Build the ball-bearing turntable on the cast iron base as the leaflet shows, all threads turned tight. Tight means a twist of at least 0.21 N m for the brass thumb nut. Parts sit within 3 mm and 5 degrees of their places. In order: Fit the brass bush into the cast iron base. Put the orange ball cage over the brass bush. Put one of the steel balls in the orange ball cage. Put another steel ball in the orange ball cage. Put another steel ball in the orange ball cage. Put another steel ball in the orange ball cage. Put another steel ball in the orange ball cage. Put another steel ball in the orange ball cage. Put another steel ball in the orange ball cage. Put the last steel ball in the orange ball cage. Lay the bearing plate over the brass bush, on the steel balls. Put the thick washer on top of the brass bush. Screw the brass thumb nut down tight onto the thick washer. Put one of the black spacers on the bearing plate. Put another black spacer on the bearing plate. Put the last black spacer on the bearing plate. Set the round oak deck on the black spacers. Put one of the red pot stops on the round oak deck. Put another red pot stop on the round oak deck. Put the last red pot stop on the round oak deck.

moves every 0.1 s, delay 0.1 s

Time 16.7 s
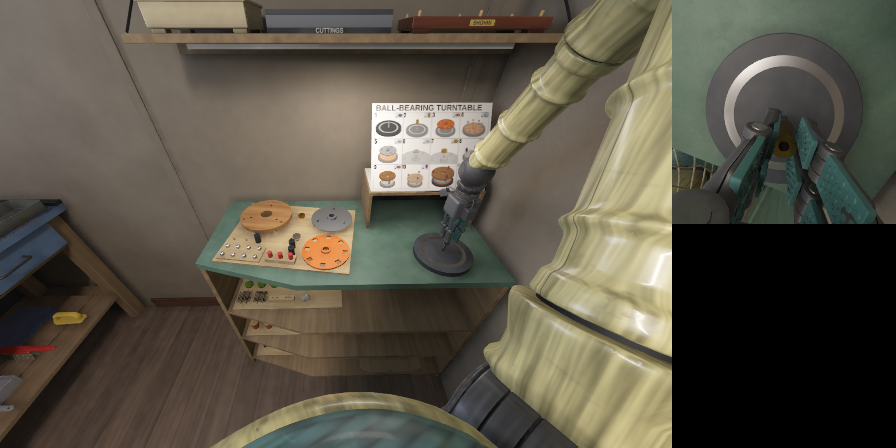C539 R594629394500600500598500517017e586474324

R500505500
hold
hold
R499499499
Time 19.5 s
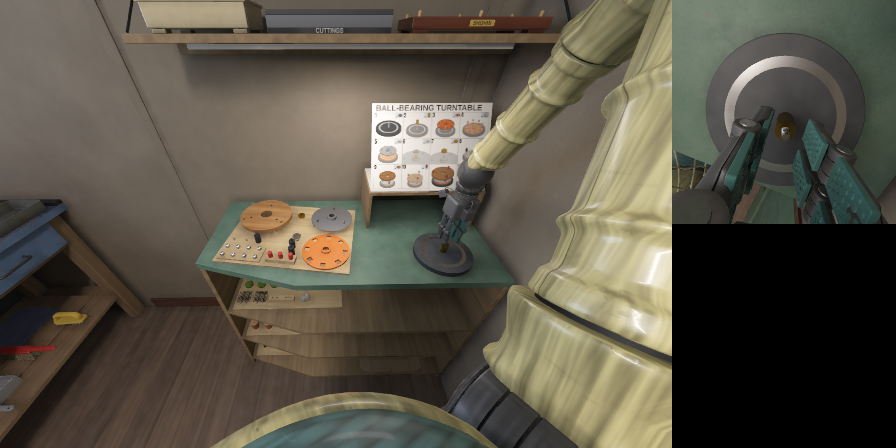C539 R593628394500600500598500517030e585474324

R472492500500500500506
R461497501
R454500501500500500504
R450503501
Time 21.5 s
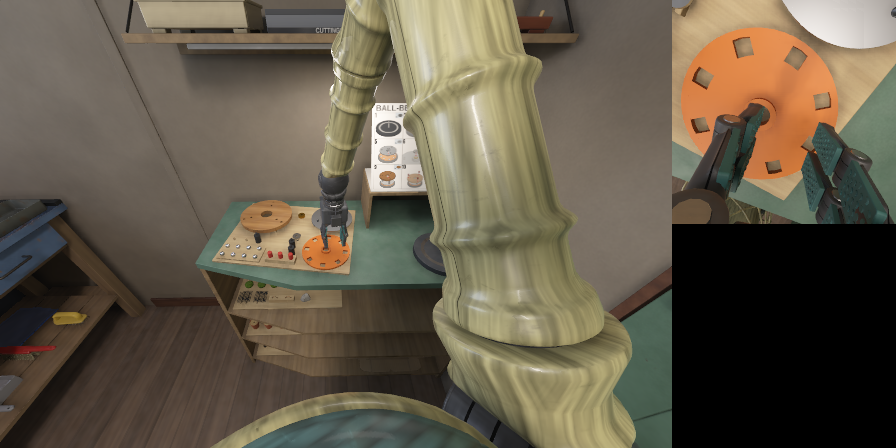C539 R496637396501600500598499518047e516478334

R490510500
R496506500
hold
hold
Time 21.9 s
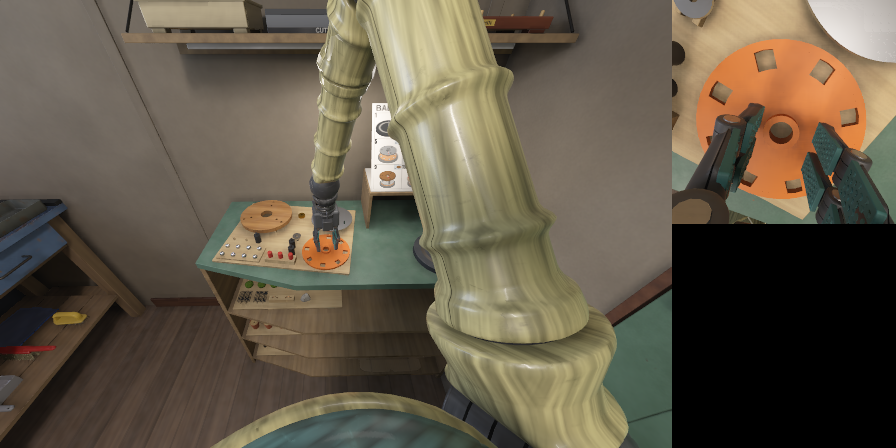C539 R491641396500600500598500518047e512481336

R499504499
R498510499
R499511499
R500508500
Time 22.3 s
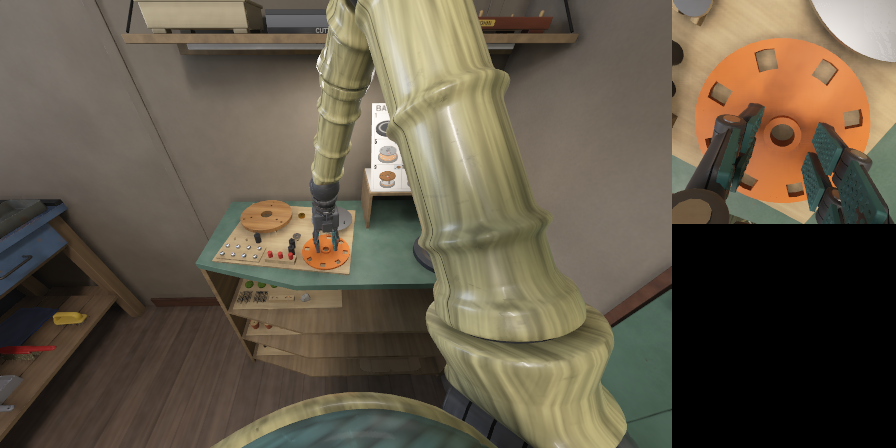C539 R490643396500600500598500518047e512482338

R500504500
hold
hold
R499500499500500500460
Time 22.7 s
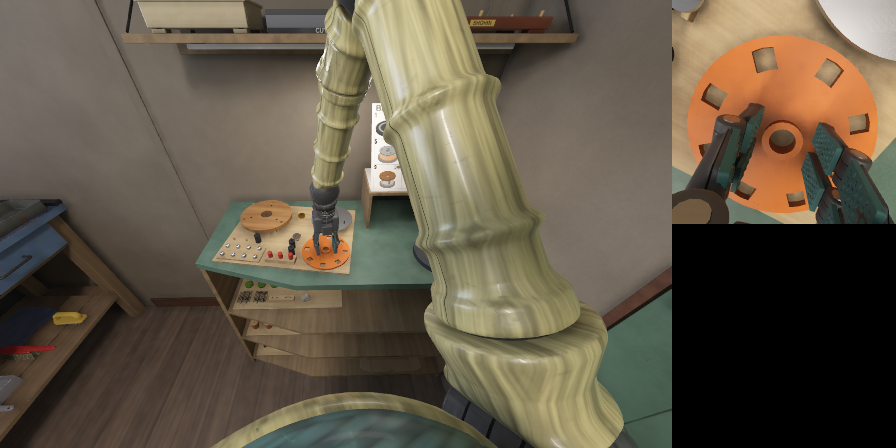C539 R490645396500600500598500518047e511483339

R500500499500500500460
R500499500500500500460
R500499500500500500466
hold
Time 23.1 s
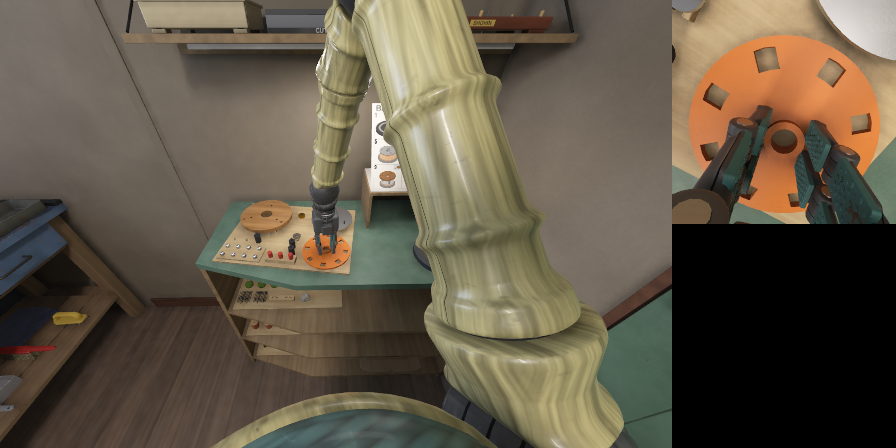C539 R490645396500600500598500518033e511483339

hold
hold
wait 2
R500492500
R500484500
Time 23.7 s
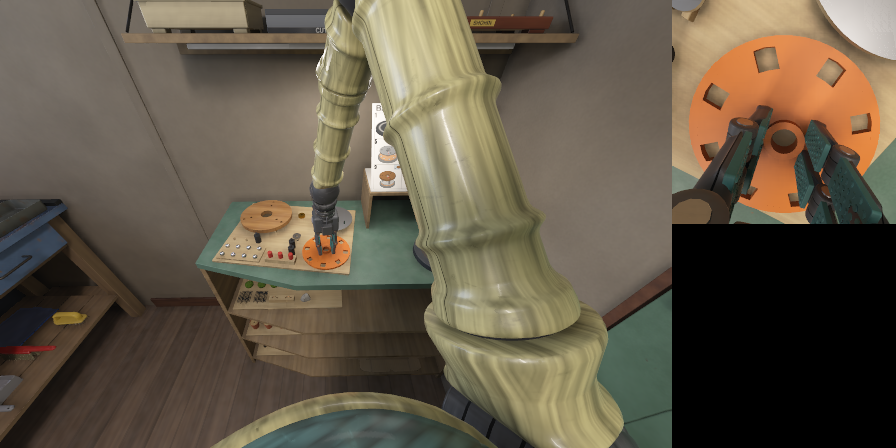C539 R490645396500600500598500518033e511483339

R504480499
R510481499
R519483500
R528485499500499500500
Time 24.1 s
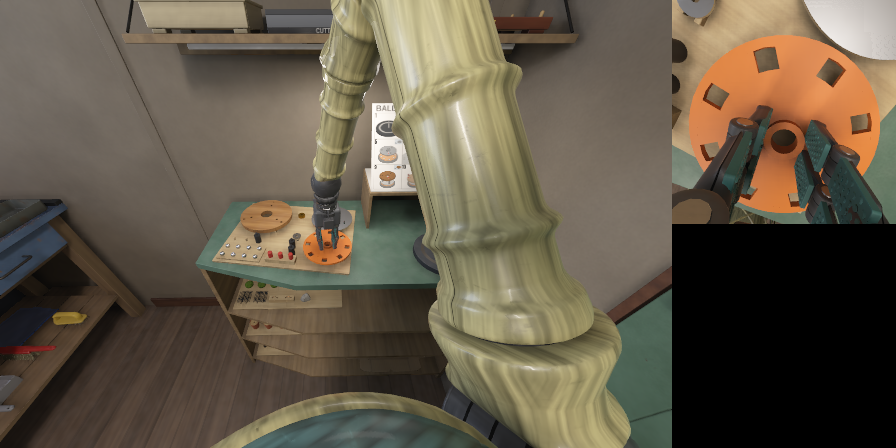C539 R492638396500600500598500518033e515479335

R537487498500498500500
R545488498
R550490499500498500500
R552492499500498499500
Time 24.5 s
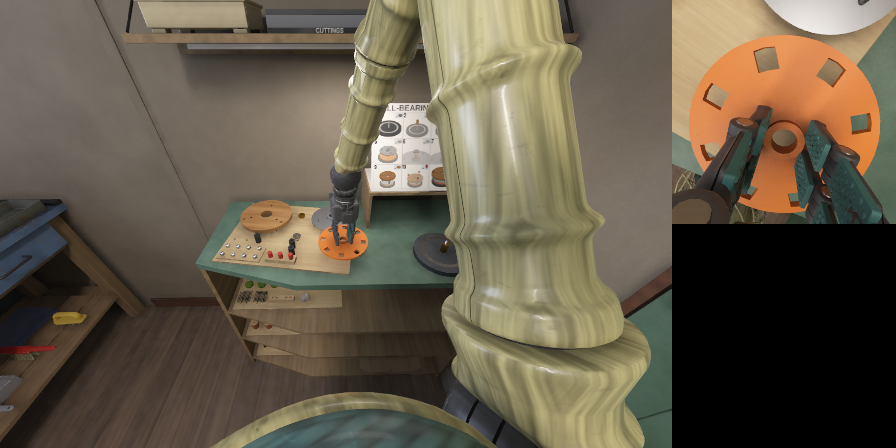C539 R508632395500600500598500519033e527474332

R552493499500498499500
R551493499500498499500
R552493498500498499500e539496494
R552493498500498499500e539497493
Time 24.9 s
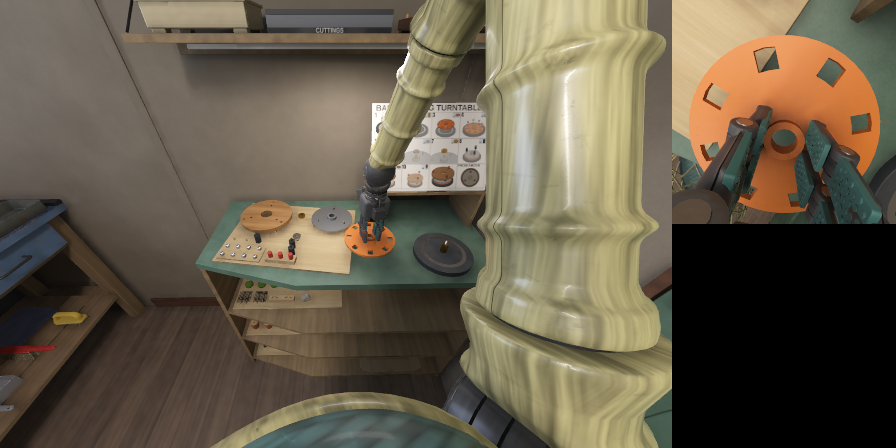C539 R530629395499600500597500523033e544471330

R552493499500498499500e536498492
R551493499500498499500e534498491
R552492499500498499500e533499490
R553492499500498499500
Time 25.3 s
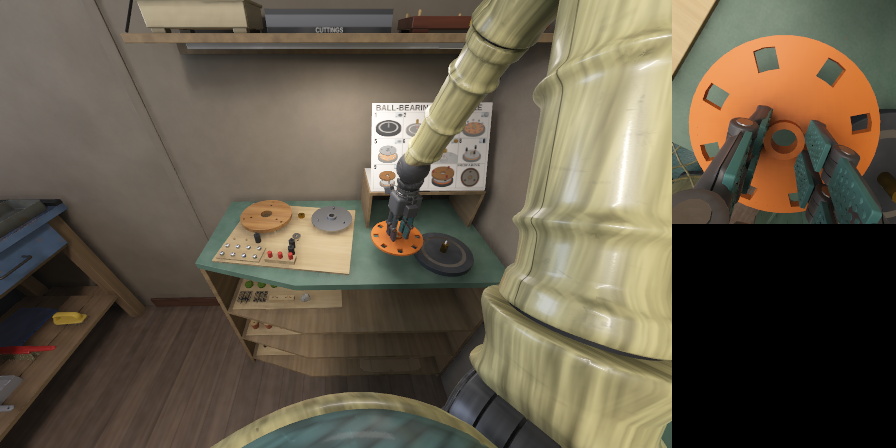C539 R553626395500600500597500526033e562470327

R552493499500498499500
R551493499500498499500
R547495499
R541497500500499499500
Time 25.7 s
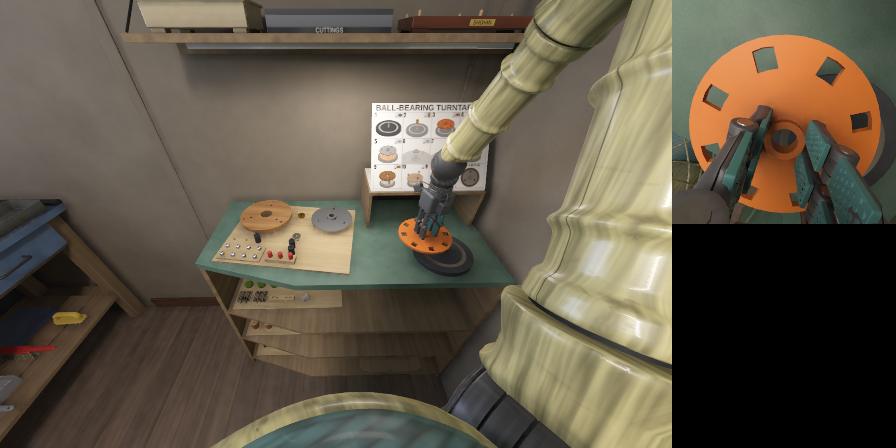C539 R576623394500600500596500529033e577470322

R533499500500498499500
R526502499
R517505500
R510508500
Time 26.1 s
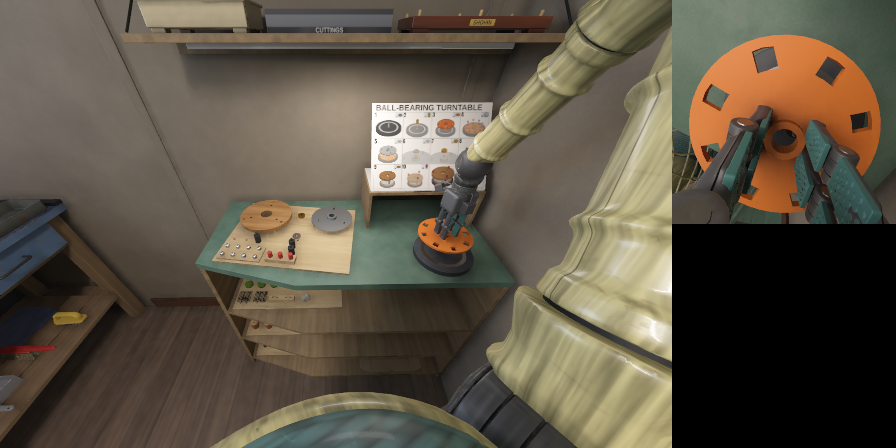C539 R591623394500600500595500531033e587472320

R504514500
R501519500
R500513500
R499504499
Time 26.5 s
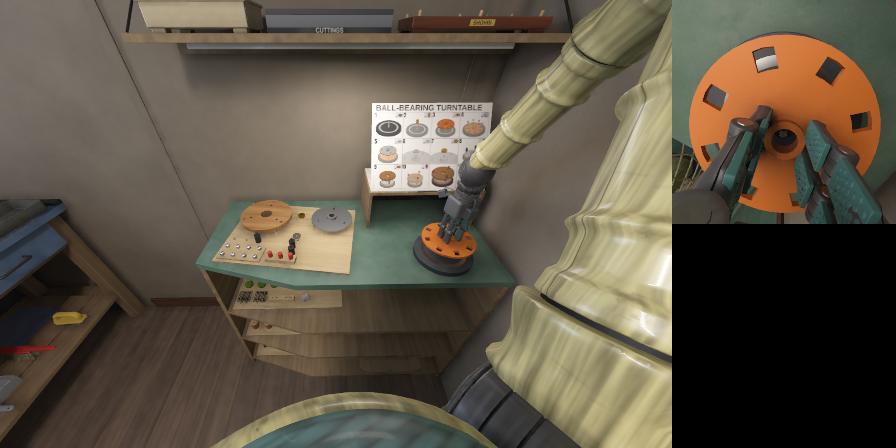C539 R594630394500600500595500531033e589475324

hold
hold
hold
hold
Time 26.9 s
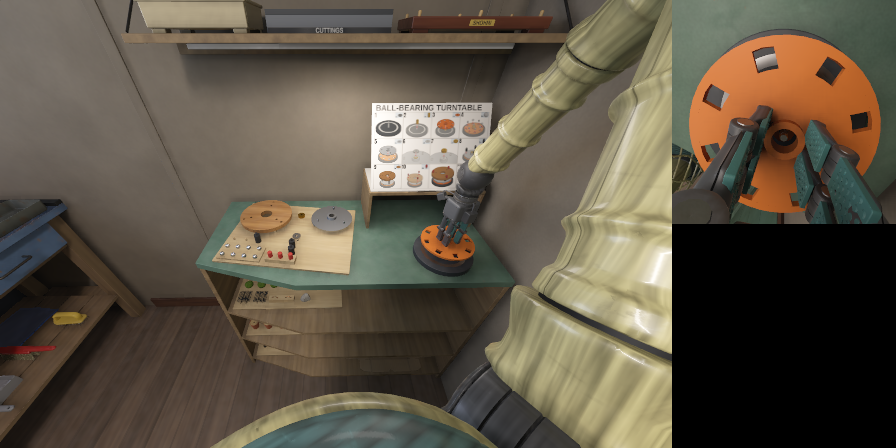C539 R594631394500600500595500531033e589475325

hold
R499499500
hold
hold
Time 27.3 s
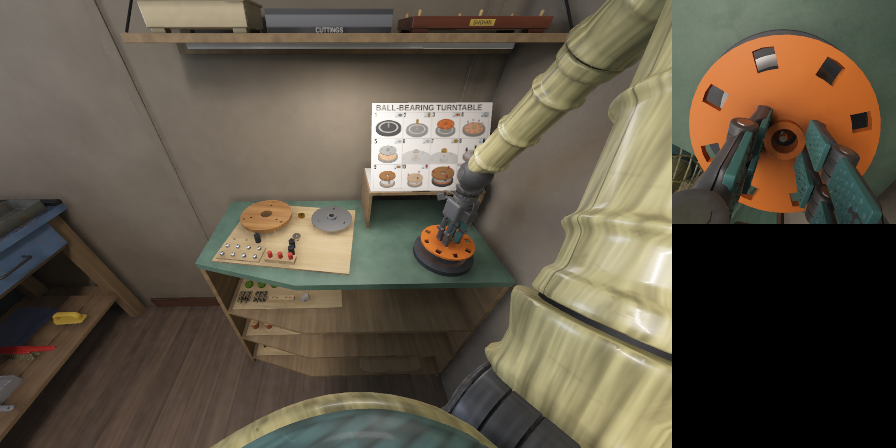C539 R594631394500600500595500531033e589476325

R500499500
hold
R499500499
R499501499
R499503499
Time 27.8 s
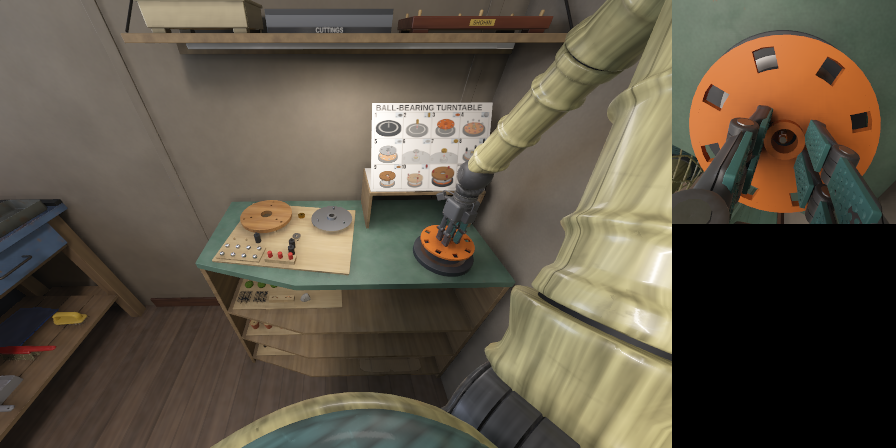C539 R594631394500600500595500531033e589476325

R499504499
R500505499
R500504499
hold
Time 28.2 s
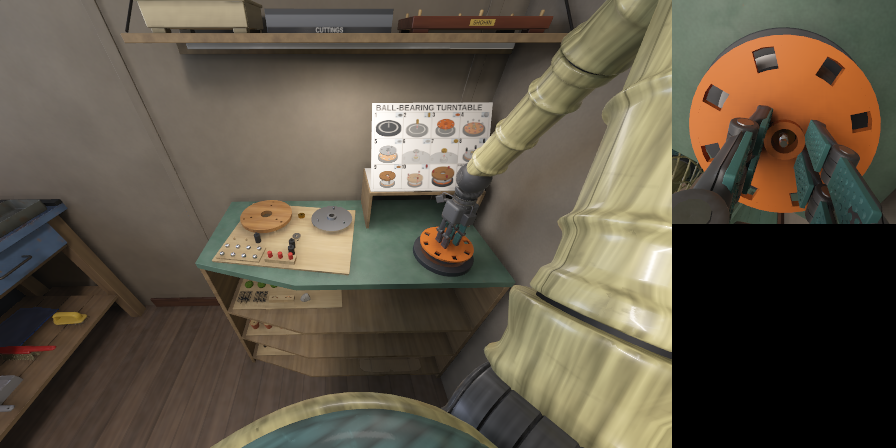C539 R594634394500600500595500531033e589477326

hold
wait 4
R499498499
hold
hold
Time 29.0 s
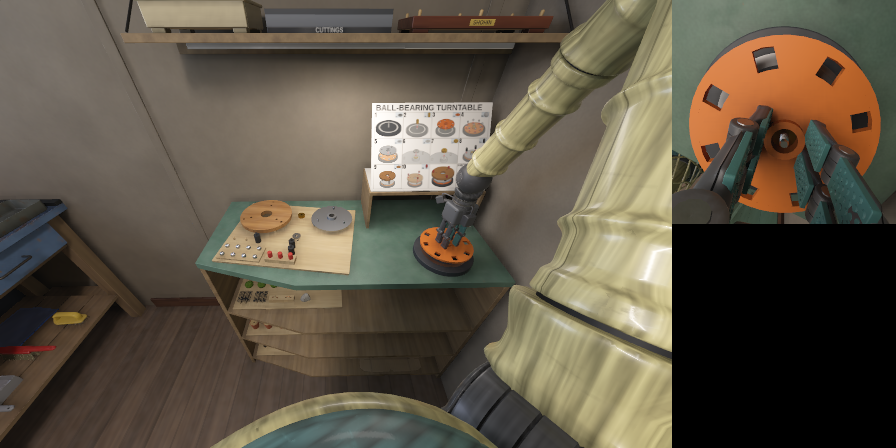C539 R594634394500600500595500531033e589477327

hold
R500505500
R500510500
R499513500
R499513500
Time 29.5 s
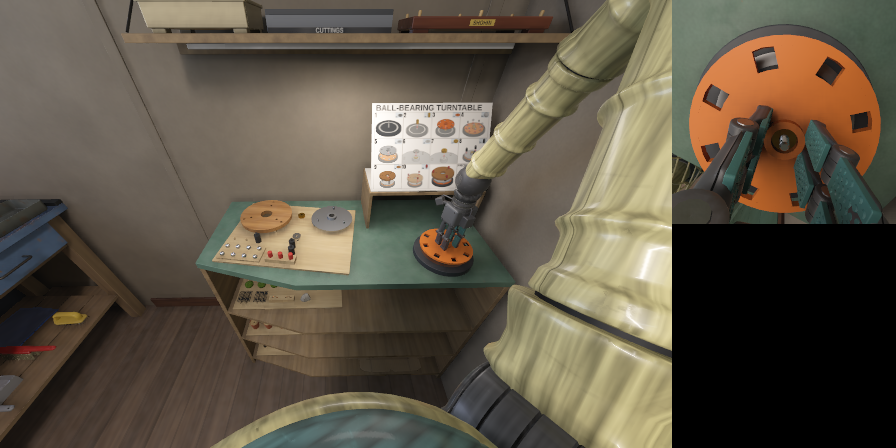C539 R594636394500600500595500531033e589478329

R500511499
R500507499501500500511
R500503499
R500501499500500500500
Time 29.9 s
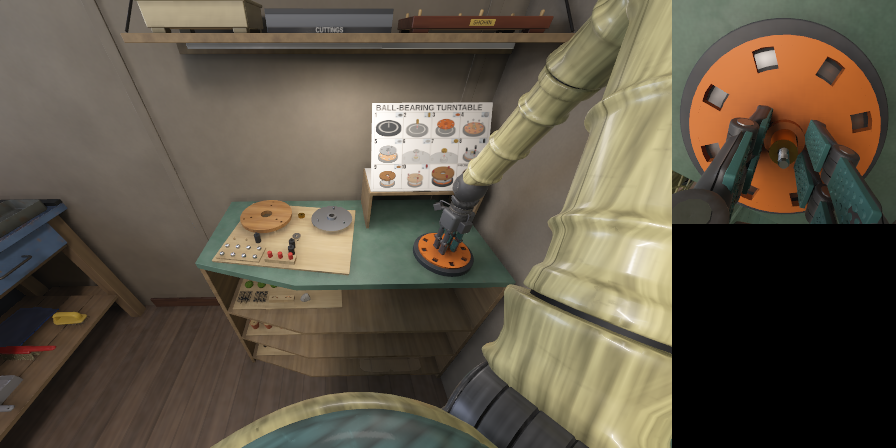C539 R594641394500600500595500531033e589481332

R499500499
hold
hold
hold
R500489499
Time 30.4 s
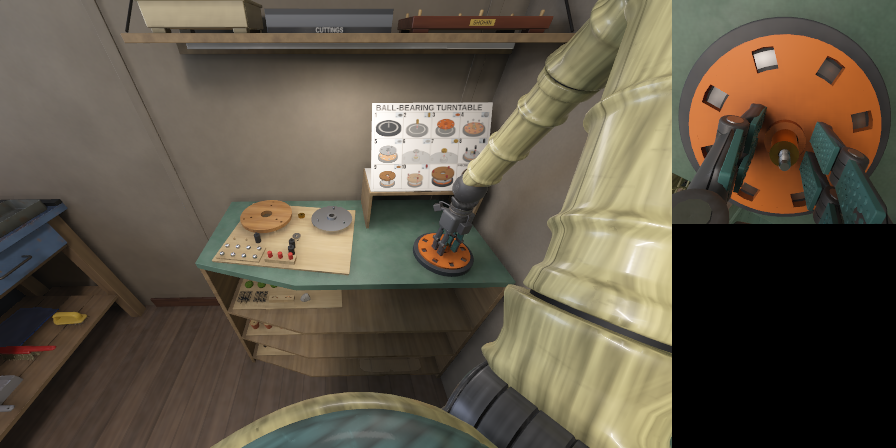C539 R594642394500600500595500531044e589481332

R500477500
R499468500
R498465499
R495472500
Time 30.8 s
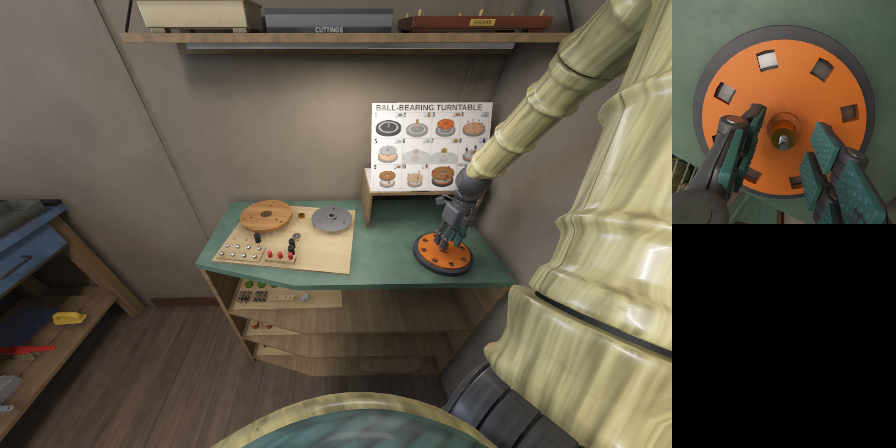C539 R594633394500600500595500531044e589476326

R490480500500500500497
R481487501499501500500
R471490501499501500496
R461494500500502500500
